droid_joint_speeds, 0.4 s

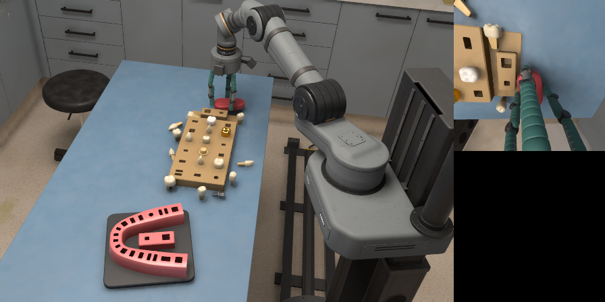R joints 66 4 65 57 -18 67 -121, 293 -604 893, 0 0 -100, 55 -84 0, 65. Torso joints 819. Base. Camera 505 818 1869, -13 -76 -64, -99 12 5

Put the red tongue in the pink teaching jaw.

[-0.02, 0.00, -0.15, 0.11, -0.02, 0.05, 0.00, 0.57, 0.000, 0.000, 0.000, 0.000]
